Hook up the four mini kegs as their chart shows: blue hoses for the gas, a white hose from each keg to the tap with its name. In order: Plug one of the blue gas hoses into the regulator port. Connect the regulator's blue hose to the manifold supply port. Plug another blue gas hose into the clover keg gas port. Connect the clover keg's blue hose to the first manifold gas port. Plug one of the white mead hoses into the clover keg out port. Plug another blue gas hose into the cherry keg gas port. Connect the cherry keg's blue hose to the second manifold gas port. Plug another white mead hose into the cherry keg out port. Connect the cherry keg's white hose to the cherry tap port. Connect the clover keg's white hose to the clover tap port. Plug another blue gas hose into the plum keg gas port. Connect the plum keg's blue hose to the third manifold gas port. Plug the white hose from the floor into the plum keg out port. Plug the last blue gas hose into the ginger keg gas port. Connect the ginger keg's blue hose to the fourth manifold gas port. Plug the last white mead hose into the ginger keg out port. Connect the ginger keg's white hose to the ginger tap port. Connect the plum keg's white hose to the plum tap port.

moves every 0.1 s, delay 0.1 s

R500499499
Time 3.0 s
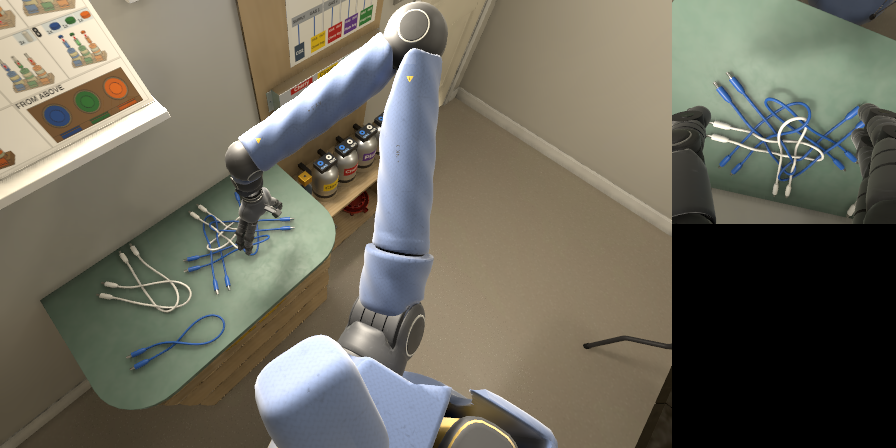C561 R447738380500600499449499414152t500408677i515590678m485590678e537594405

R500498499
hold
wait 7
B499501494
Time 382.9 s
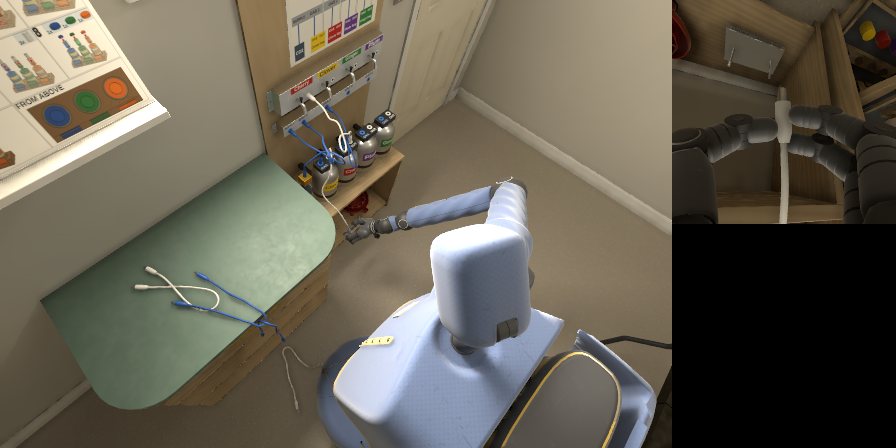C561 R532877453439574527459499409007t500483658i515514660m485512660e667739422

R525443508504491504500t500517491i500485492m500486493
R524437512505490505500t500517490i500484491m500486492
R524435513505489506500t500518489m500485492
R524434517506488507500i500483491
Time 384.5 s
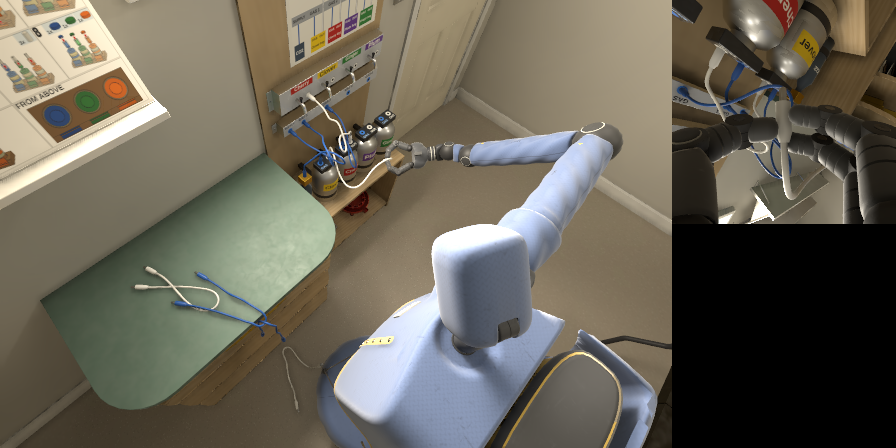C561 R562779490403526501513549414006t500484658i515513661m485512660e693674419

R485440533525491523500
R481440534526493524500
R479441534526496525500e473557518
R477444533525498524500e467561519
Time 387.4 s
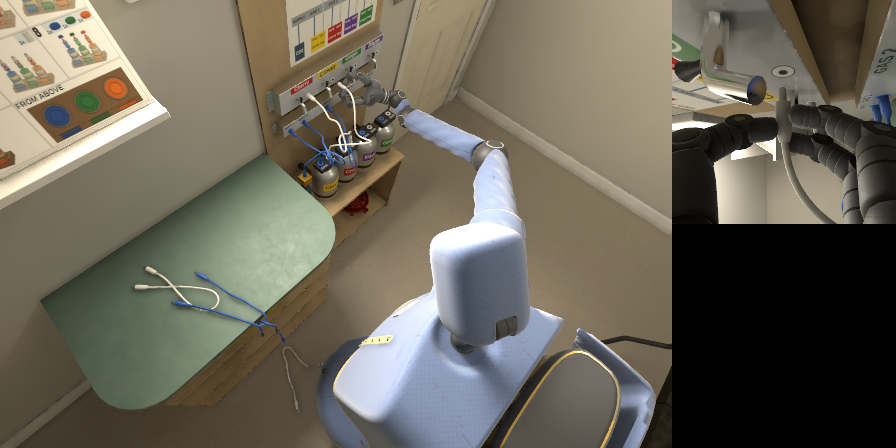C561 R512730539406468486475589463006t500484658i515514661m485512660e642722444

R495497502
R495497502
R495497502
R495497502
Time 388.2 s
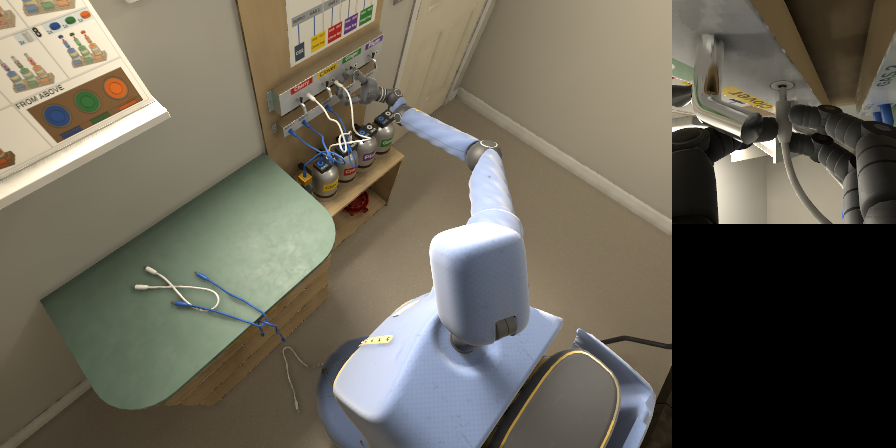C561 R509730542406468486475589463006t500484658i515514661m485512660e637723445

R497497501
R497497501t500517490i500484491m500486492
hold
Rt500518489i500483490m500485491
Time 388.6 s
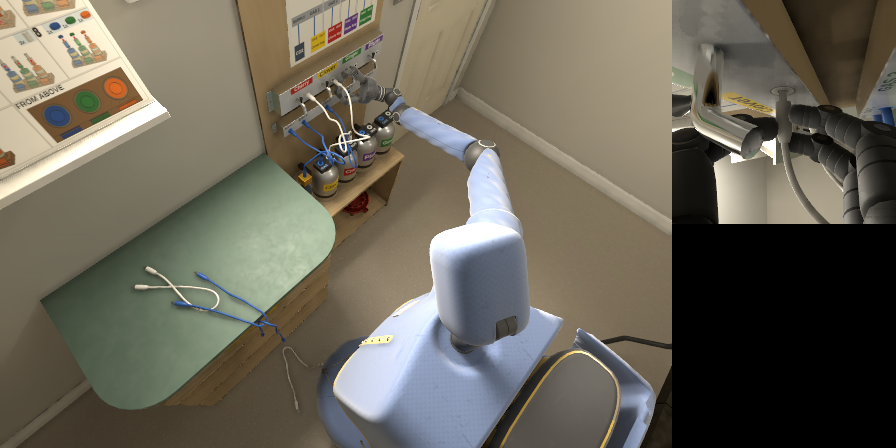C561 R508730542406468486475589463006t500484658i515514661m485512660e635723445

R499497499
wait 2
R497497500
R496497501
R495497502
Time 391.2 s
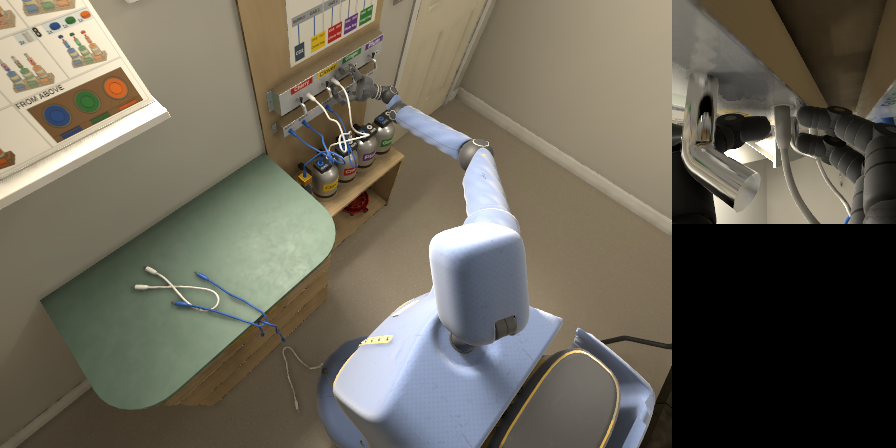C561 R505730545406468486475589463028t500474660i515523660m485524660e631724447

Rt500500499i500501501m500499500
Rt500502499
R501498498t500500499i500502500m500502500
R503498497m500503500
R506499497
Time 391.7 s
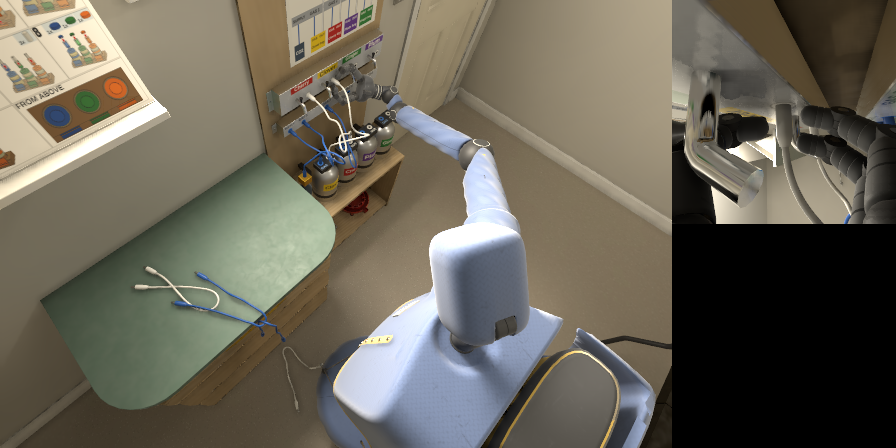C561 R505730545406468486475589463029t500473659i515525660m485525660e631724447

R512500496
R518502494
R525503493
R530502492
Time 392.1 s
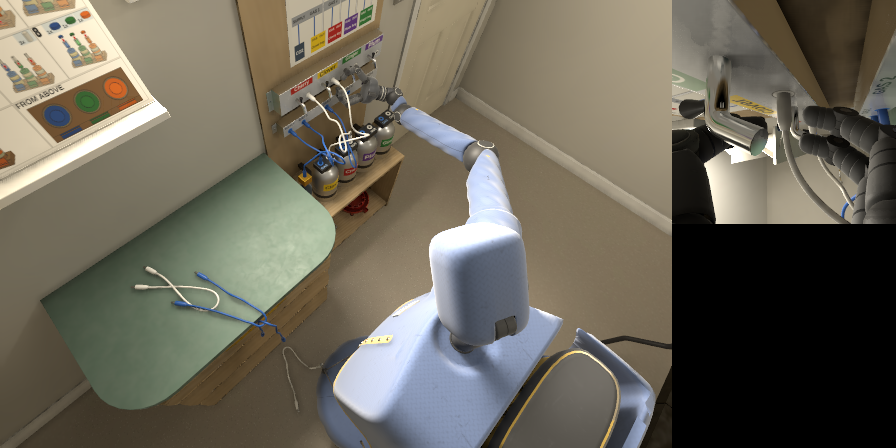C561 R511731544406468486475589463032t500472659i515527660m485527660e635724445

R537497493
R542489495
R548479498
R552471499
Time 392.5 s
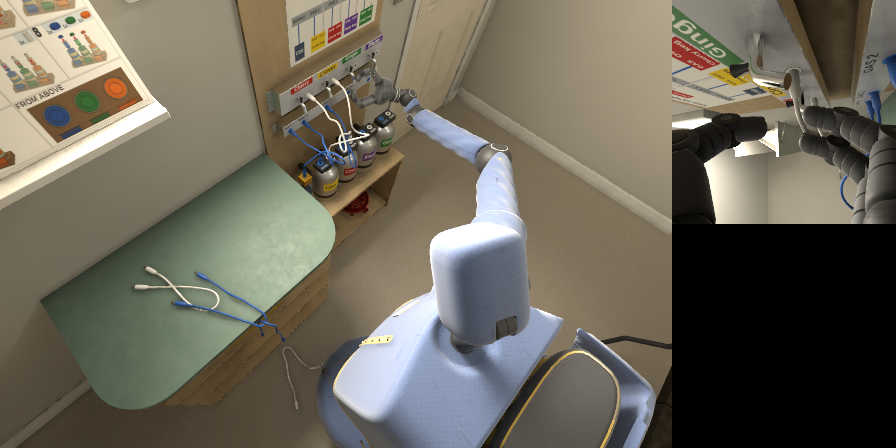C561 R530728543406468487475589463032t500472659i515527660m485527660e648722441

R553468494
R550470485
R544475473499499500500e535485484
R540480465498499499500t500498500i500502500m500502500e539477482
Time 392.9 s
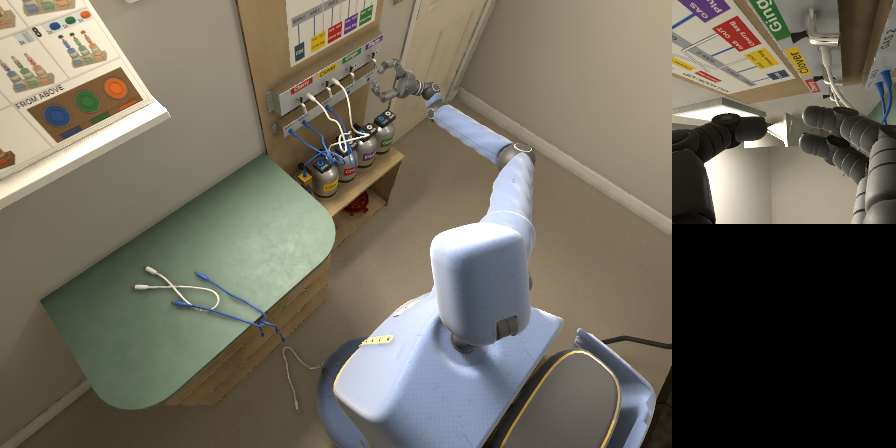C561 R549718540406468487475589463032t500472659i515527660m485527660e661717436

R533488460496500497500
R526497457492500494500
R521503457489500492500
R517508458487501491500
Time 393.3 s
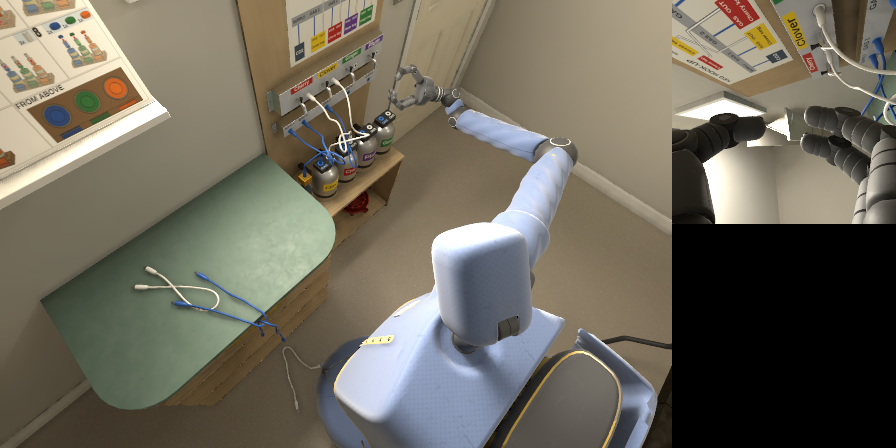C561 R563716522403476491482587453036t500471659i515529660m485528660e685692425

R513513459485502490500
R512514460484503489500
R513516457483504488500e514439483
R514518454482506488500
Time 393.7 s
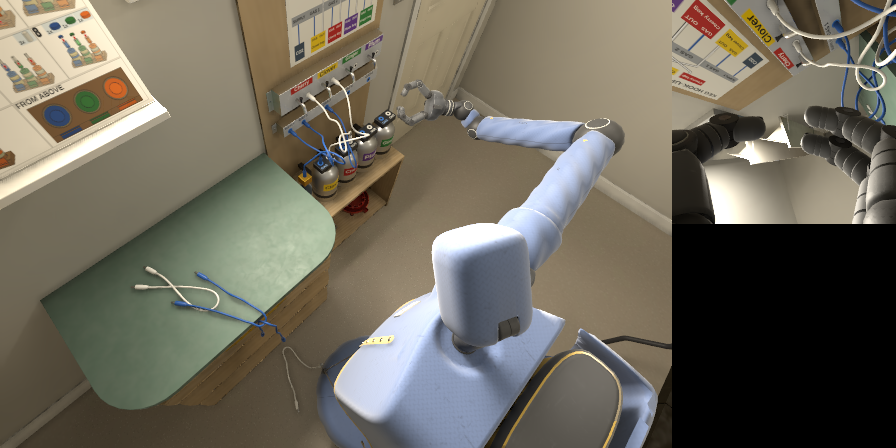C561 R569723506401490501492576435036t500470659i515529660m485529660e693664418

R515519450480508489500
R517521445477510489500
R517524440475512489500
R514526437473512491500
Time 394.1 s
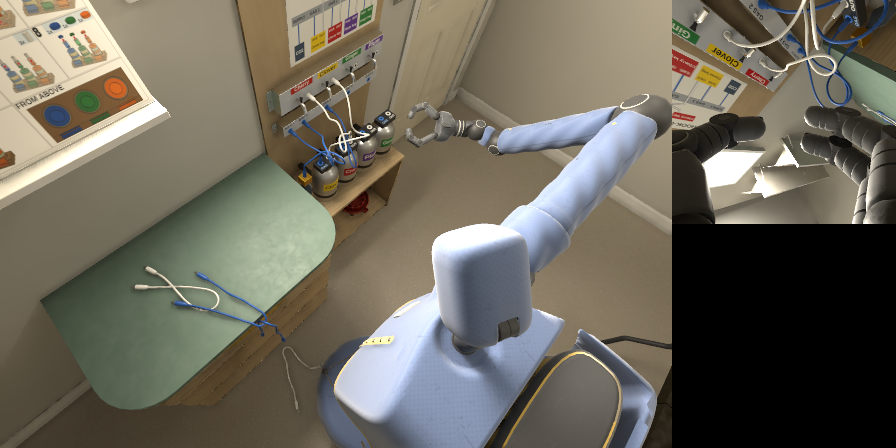C561 R576733484402508516491552415036t500470659i515529660m485529660e694636409

R508528436472511494500
R500531438469508498500
R493532440467505502500
R487533441465503505500
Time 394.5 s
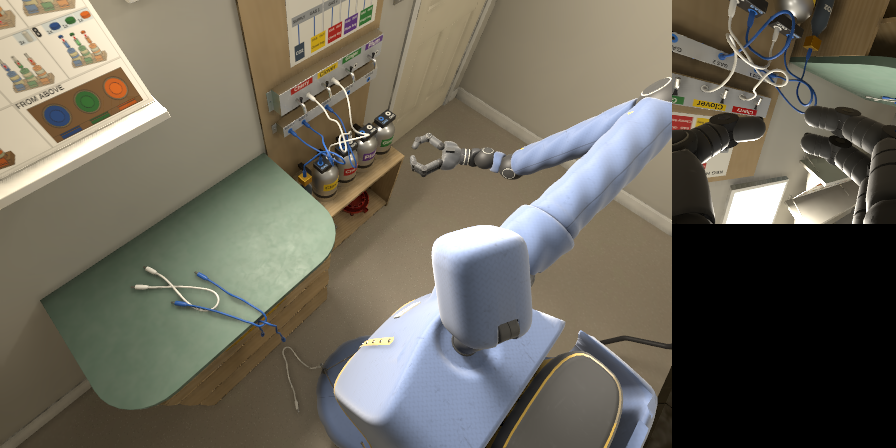C561 R578746459405522522480512403036t500470659i515529660m485529660e693626405

R483534441464501506500
R481534441463500506500
R481534441463501506500
R482534441463501505500
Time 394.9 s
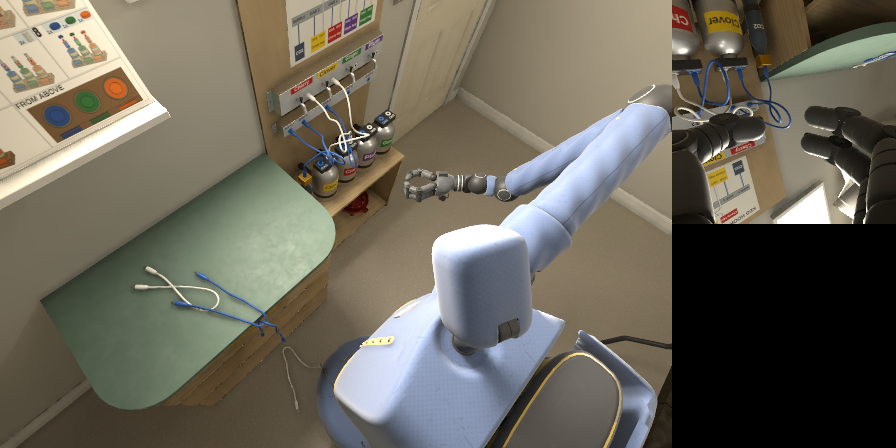C561 R572759438404524514478466408036t500470659i515529660m485529660e694633408

R482534441463501504500
R482535441463501503500
R482535442463501503500
R482535441463501502500
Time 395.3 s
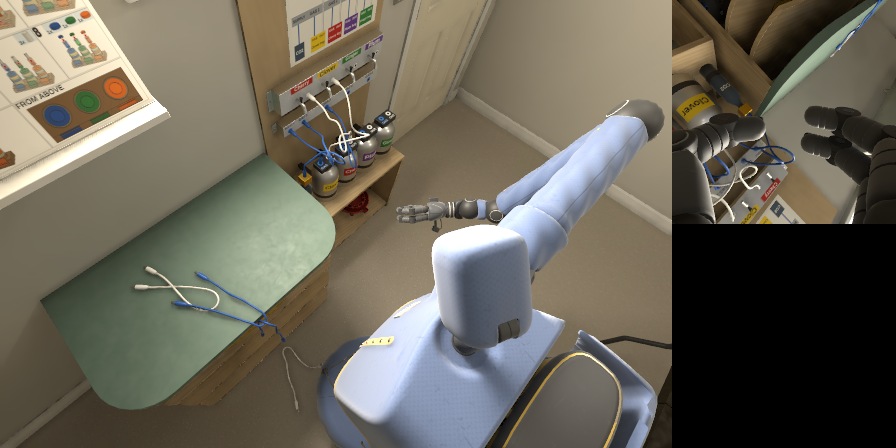C561 R565775410403524503479419445036t500470659i515529660m485529660e694653415

R482534442463501501500
R481534442464501500500
R480534444464501500500
R475534447466501500500
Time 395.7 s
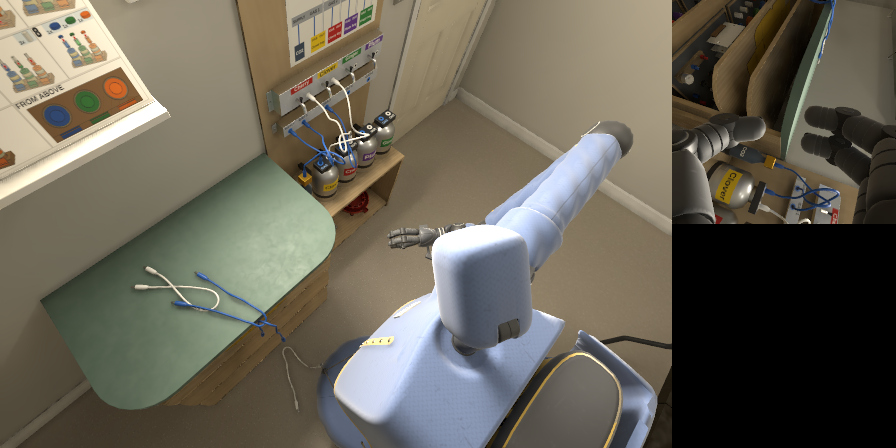C561 R557790386403522493479403494036t500470659i515529660m485529660e694676417

R470534452468501500500
R464534458471501500500
R460534462473501500500
R457533463474501500500
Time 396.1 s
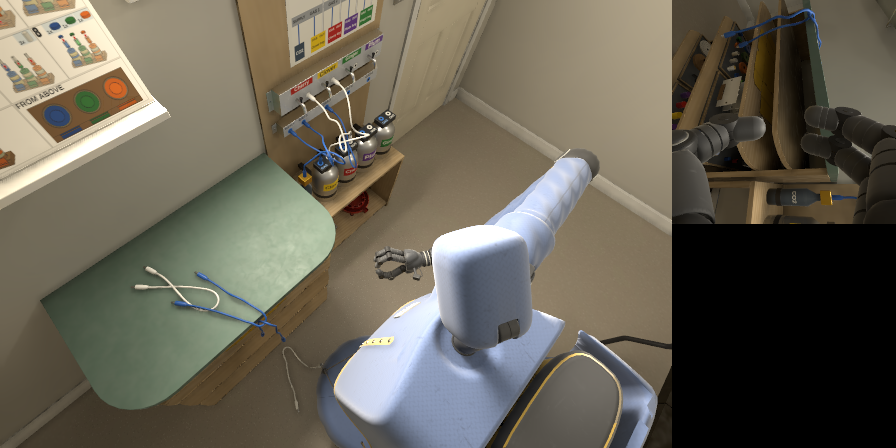C561 R543804368402517486479409537036t500470659i515529660m485529660e691706416

R457533464474501499500
R456532465474501499500
R456532464474501499500
R457533464474500498500e472563485
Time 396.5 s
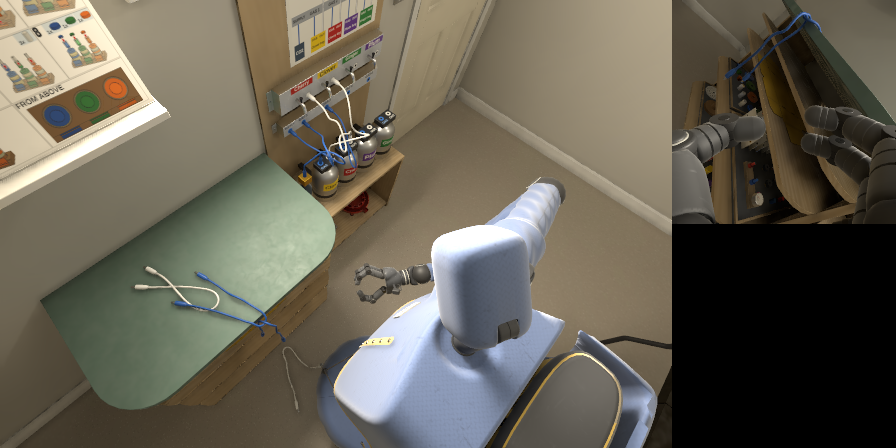C561 R528816355402512482479427565036t500470659i515529660m485529660e685729412

R457533464474500498500e470559484
R457533465474500498500e468558481
R457533464474500498500e468556477
R457533464474499498500
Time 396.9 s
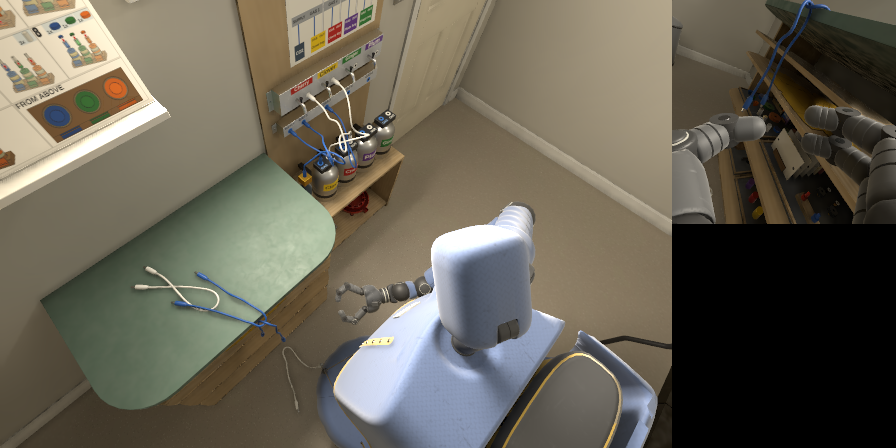C561 R508832338403506478478461589036t500470659i515529660m485529660e669762401

R457532464475499497500
R456531467478499497500
R456528471481499498500e463541475
R455524478487499498500e462535480
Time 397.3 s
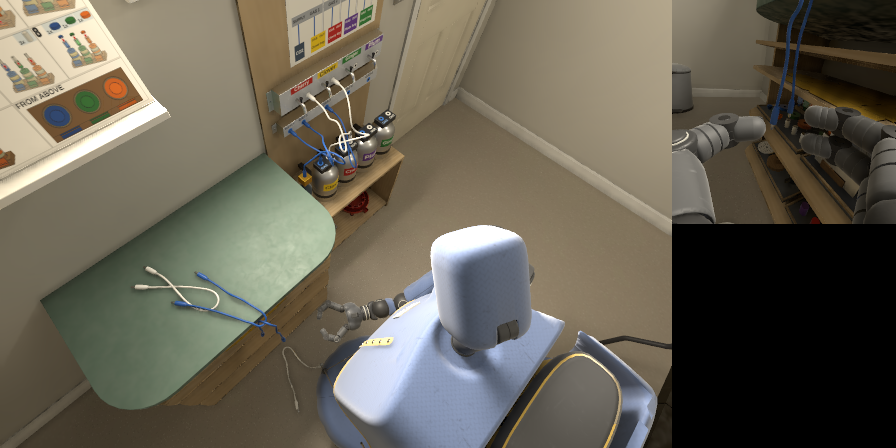C561 R490845323403500475475494597036t500470659i515529660m485529660e655782389

R455520482493499498500e463530483
R458516486e466525486
R462512489e469519489
R472509493e477513493
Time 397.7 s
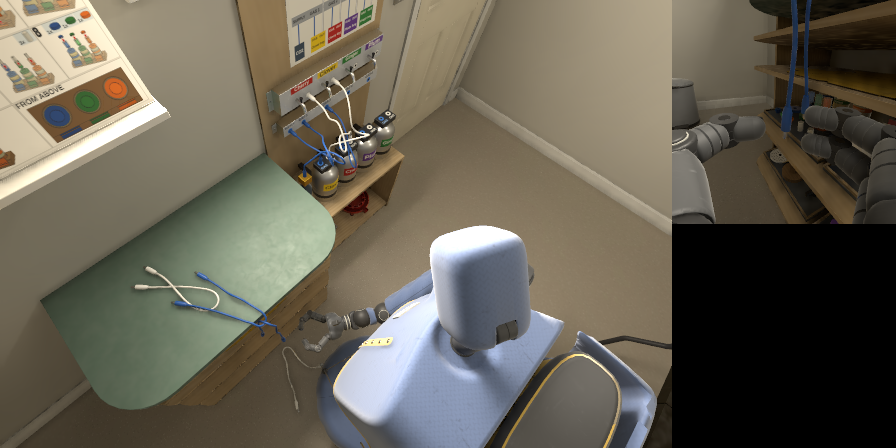C561 R472853317403500474474500597036t500470659i515529660m485529660e640794382

R482506495e485508495
R492503497e494504498
Re498500500
hold
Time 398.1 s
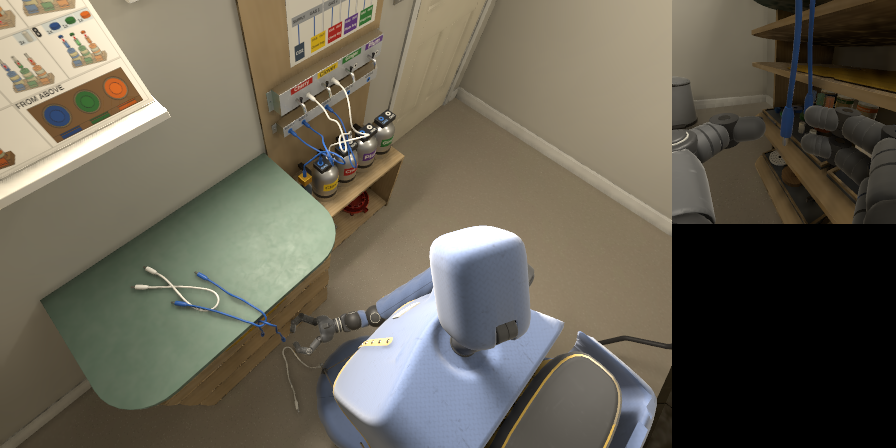C561 R467854316403500474474500597036t500470659i515529660m485529660e636796380

hold
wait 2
R500500500
hold
hold
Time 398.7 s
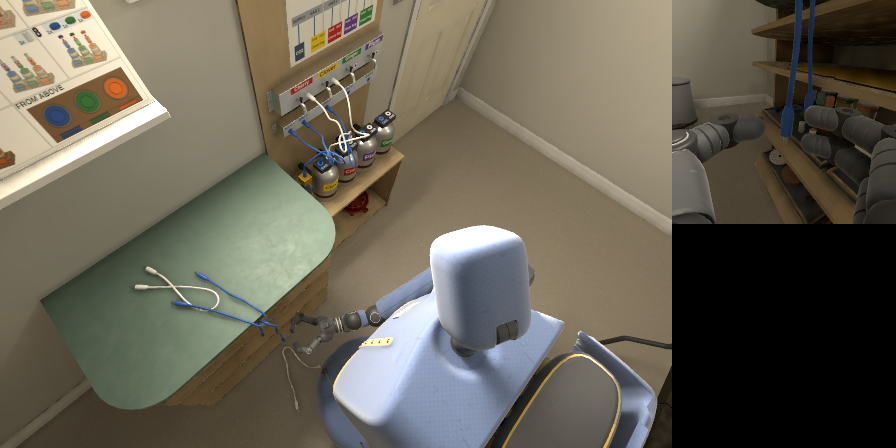C561 R467855316403501474474500597036t500470659i515529660m485529660e636796380

hold
R495499499t500506500i500495500m500495500
R489500498
R482500497i500495500m500495500
R478500497t500502499i500497499m500497499
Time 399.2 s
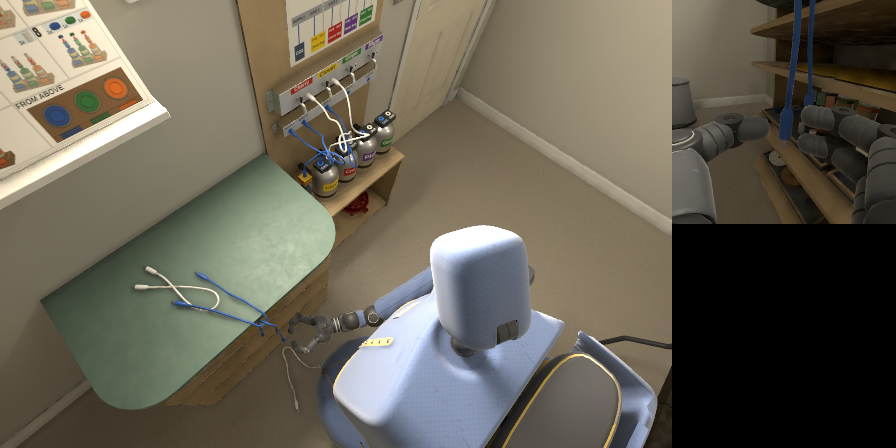C561 R463855315403500474474500597026t500476659i515524660m485524660e633797379

R480500498t500499500i500498500m500498500
R486500498t500501499i500496499m500496499
R493500498t500507496i500492497m500492497
Rt500500501i500501500m500501500
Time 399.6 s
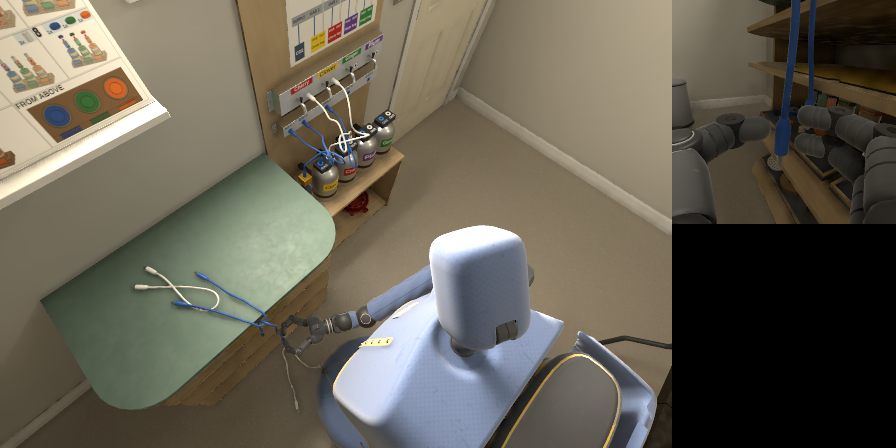C561 R457855315403500474474500597022t500477658i515521660m485521660e628799378

Rt500498502i500503501m500503501
hold
Rt500499501i500501501m500501501
R500500499
R499501498t500505500i500496500m500496500
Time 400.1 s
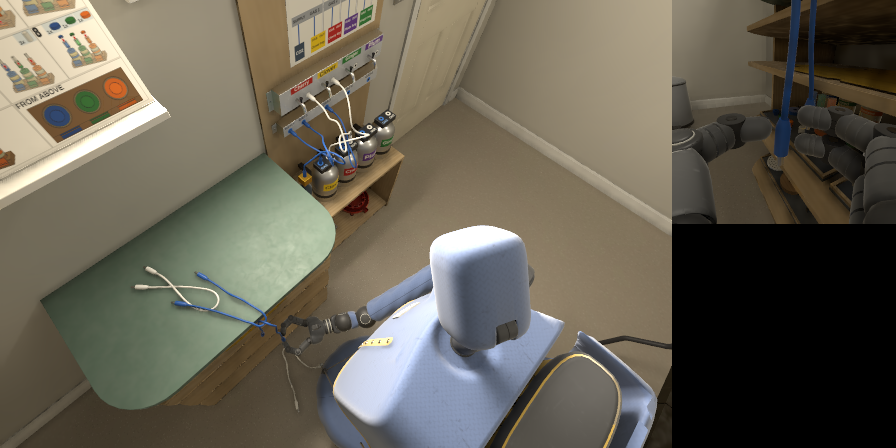C561 R457855315403501474474500597023t500476659i515522660m485522660e628800377

Rt500506500i500495500m500495500
Ri500495500m500495500
Rt500504500i500495500m500495500
Ri500495500m500495500
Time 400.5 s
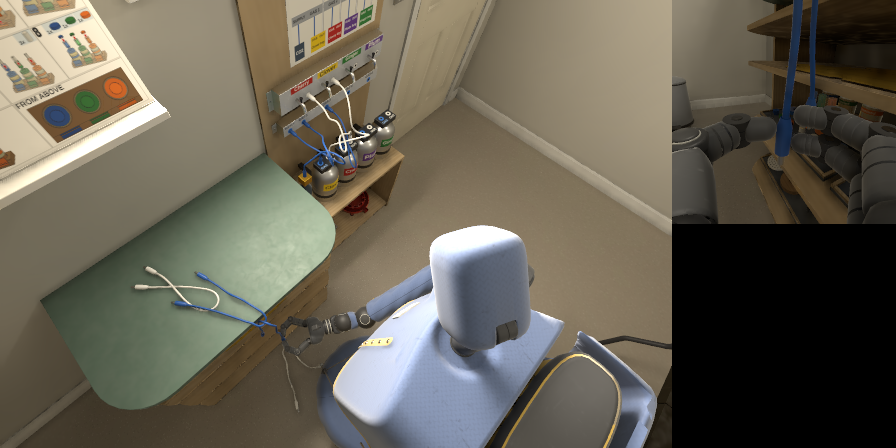C561 R457855314403501474474500597013t500482659i515517660m485517660e628800377

Rt500498499i500495500m500500499
Ri500495500m500501499
Ri500494499
Ri500494500
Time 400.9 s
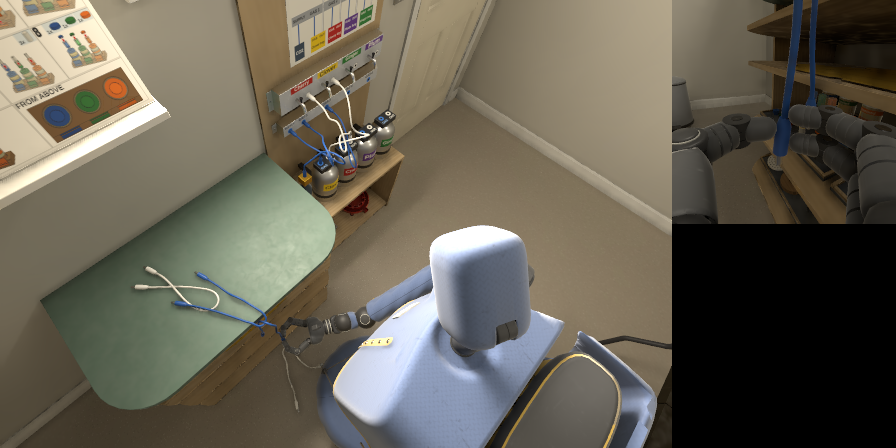C561 R457855314403501474474500597012t500480659i515512661m485517660e628800377

Rt500504498i500498498m500498499
Rt500510496i500494496m500493497
Rt500514493i500491494m500490495
Rt500513493i500490494m500490495
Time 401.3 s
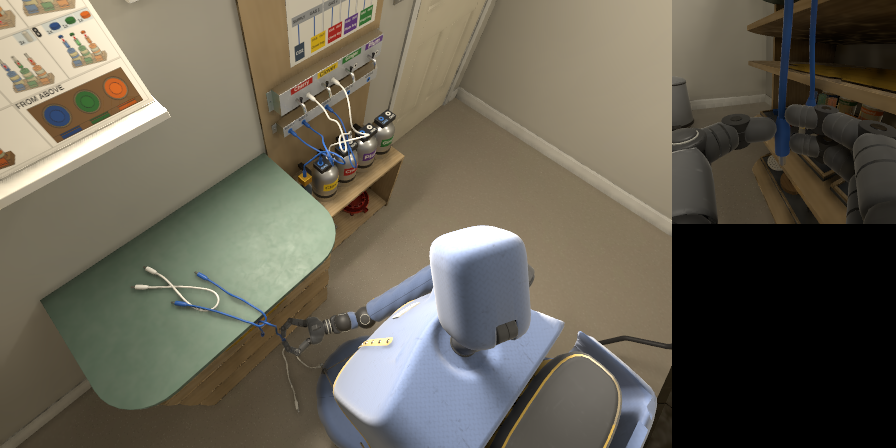C561 R457855314403501474474500597008t500482658i515510660m485516659e628800377

hold
Rt500512494m500490496
Ri500489494
hold
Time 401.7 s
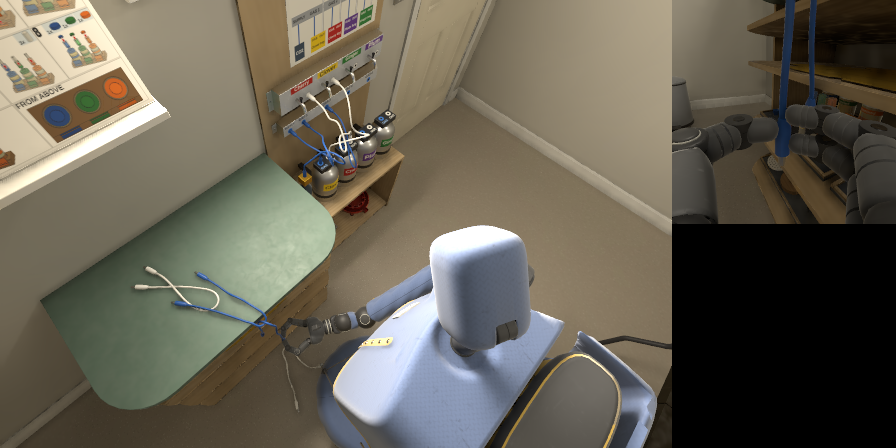C561 R457855314403501474474500597007t500484657i515510660m485515659e628800377

hold
hold
hold
hold
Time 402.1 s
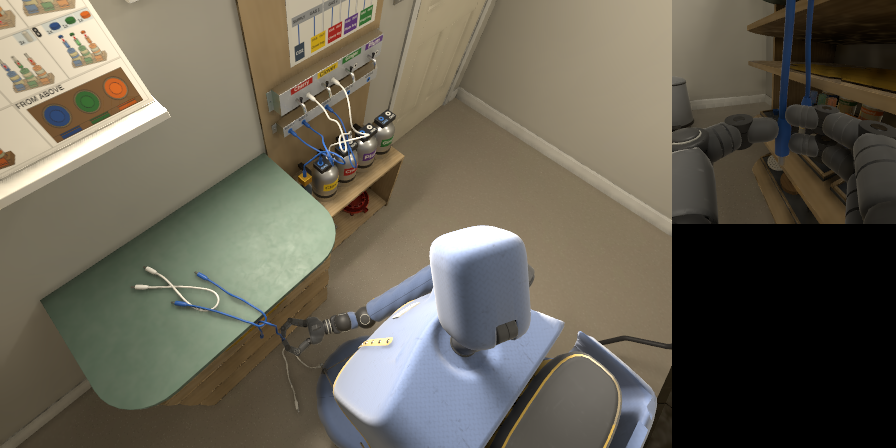C561 R457855314403501474474500597007t500484658i515510660m485515660e628800377

hold
hold
hold
hold
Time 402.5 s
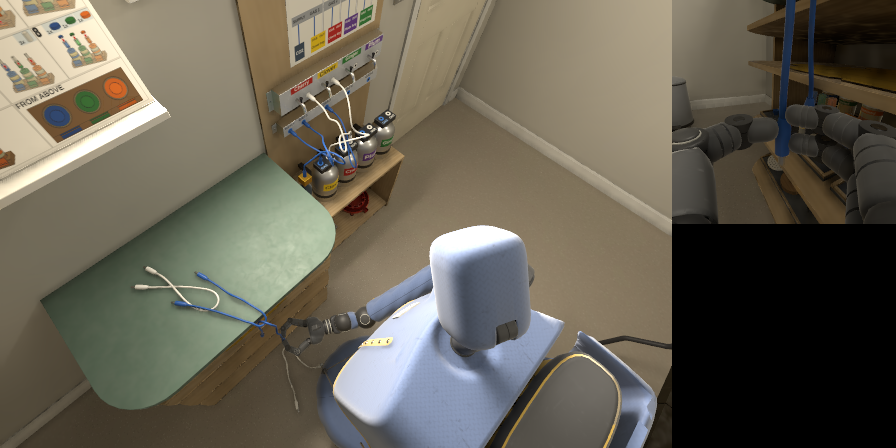C561 R457855314403501474474500597007t500484658i515510660m485515660e628800377

hold
hold
hold
hold
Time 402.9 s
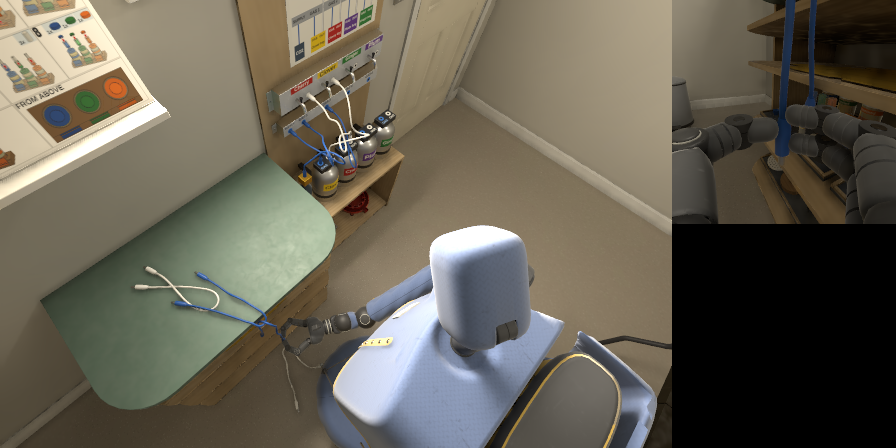C561 R457855314403501474474500597007t500484658i515511660m485515660e628800377

hold
R504497500e503497506
R509494501502499498500
R516489502504498495500
R522483503506497494500
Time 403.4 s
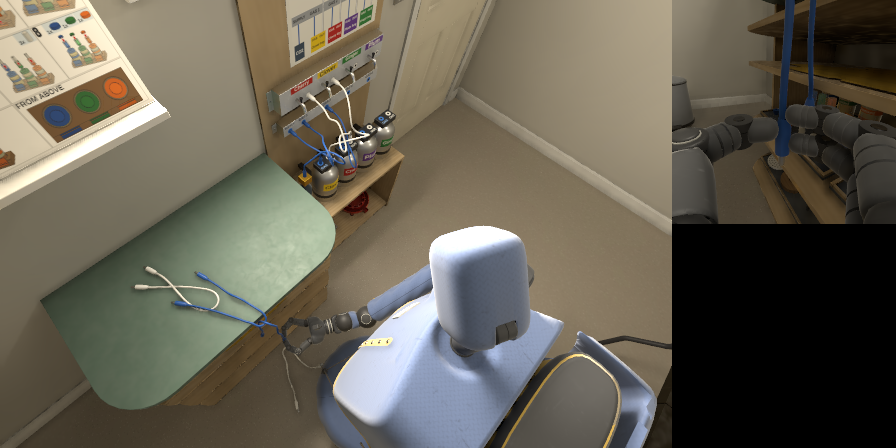C561 R459854315404503474474499596007t500484657i515511660m485515660e630797381

R527474503508496494500
R530466503509496496500
R531457501510497501500e529472525
R530451499511498506500e529474520
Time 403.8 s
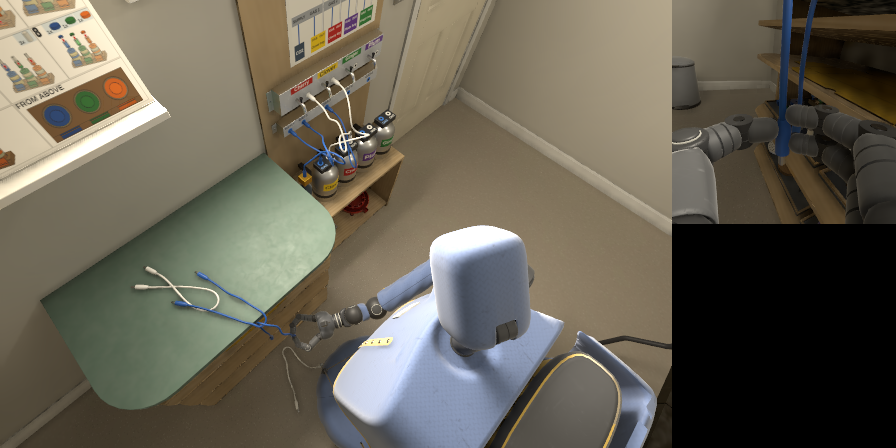C561 R469845316405513471469492595007t500484657i515511660m485515660e639789390

R526445499511497508500t500514493i500487493m500488494e525474520
R521442499510495506500t500516491i500486492m500486493e521471525
R513440502509490499500t500517490i500485491
R506440504508485493500m500485492e503460544
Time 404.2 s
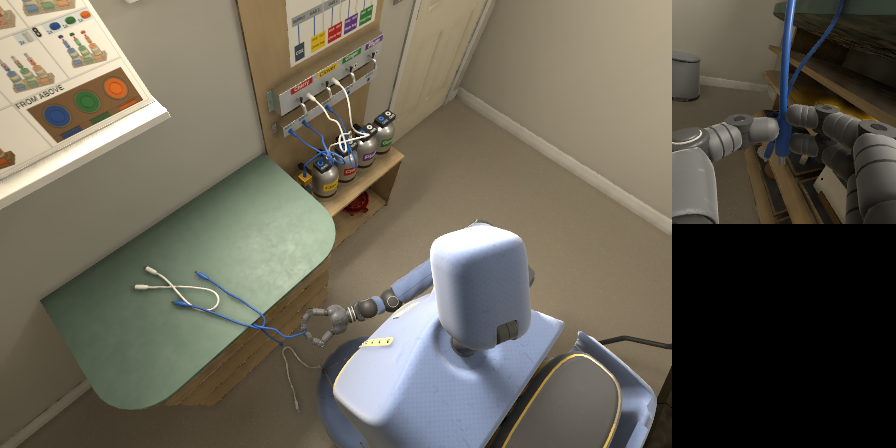C561 R480823317406510468467475591006t500484657i515511660m485515660e649778399

R499444505506482489500i500484491e496465540
R496450505504481487500e488474533
R494453506503481487500e477482530
R492453507502480488500e465488530
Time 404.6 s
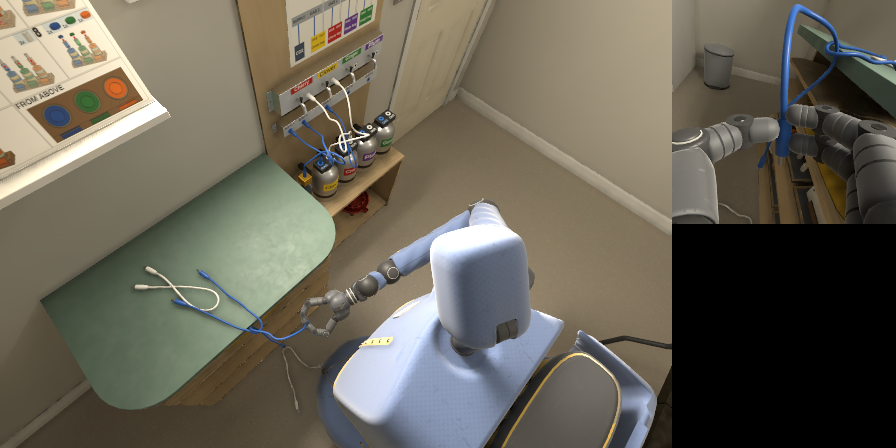C561 R482801318417526450444473578006t500484657i515511661m485515660e647765414

R490452508501479488500e452494528
R488452509501479489500e443501523
R485451510501481493500e440510513
R480450512501484498500e442509511
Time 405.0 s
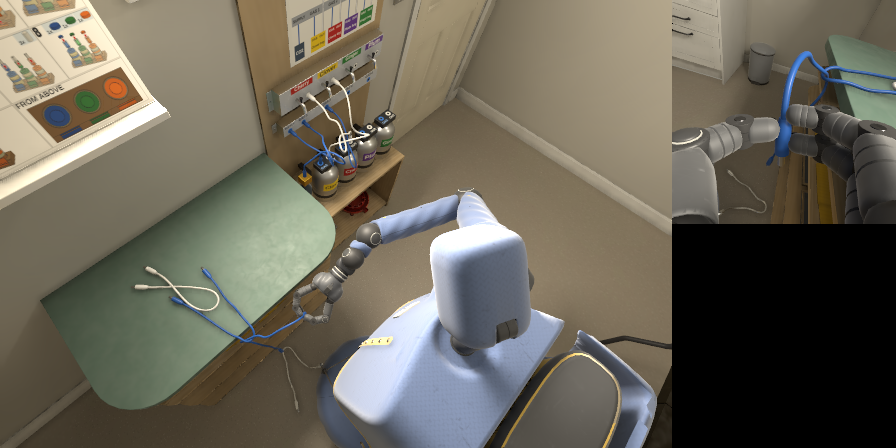C561 R479780321441540430420481557006t500484657i515511661m485515660e624765424

R475448514501488504500e451500514
R470447516501492509500
R466447518501496512500
R465448519501497514500
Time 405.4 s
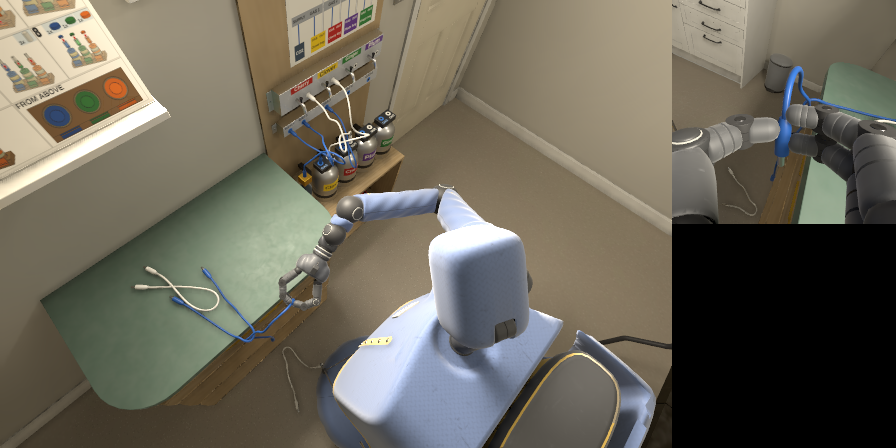C561 R470762326449538423414476545006t500484657i515511661m485515660e610764428

R465449519501498515500
R465449519500498516500
R467449518500498516500
R469449518502499515500
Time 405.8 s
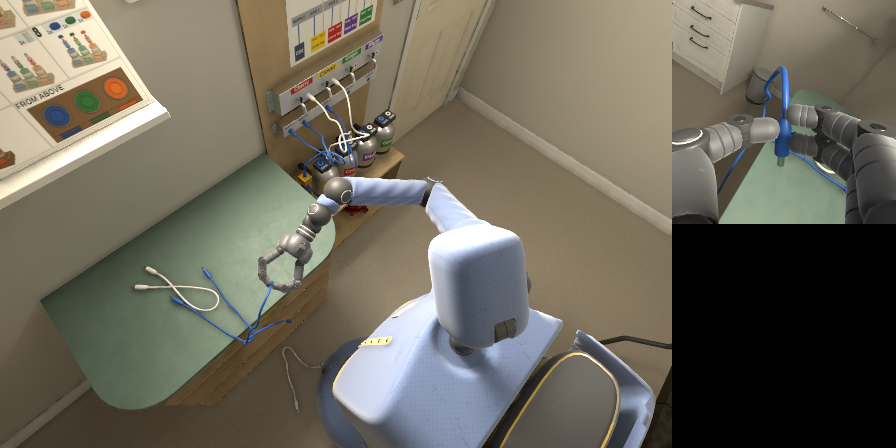C561 R456740334445528421419458541006t500484657i515510661m485515660e597760432

R474450516505499514500
R479450515508500513500
R486451514512500511500
R491451514515501510500
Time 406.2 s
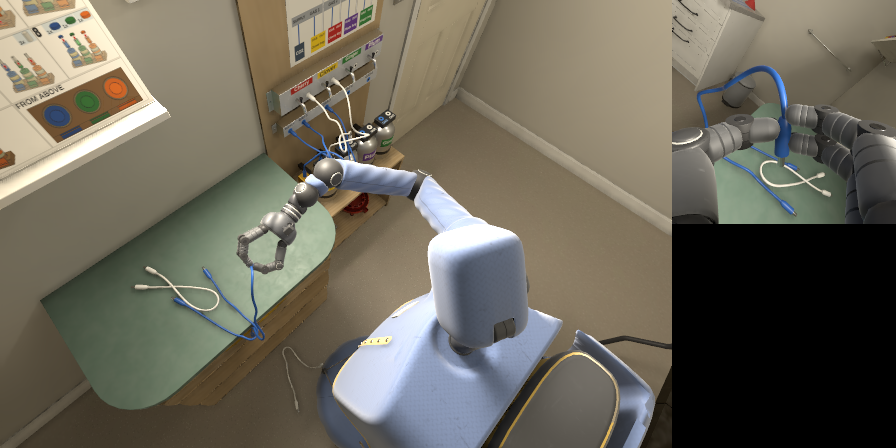C561 R444719341442521421429440536006t500484657i515510661m485515660e585754437

R495451513517501510500
R497452512517501509500
R497452511518501508500e485449522
R497451511518501508500e486445521
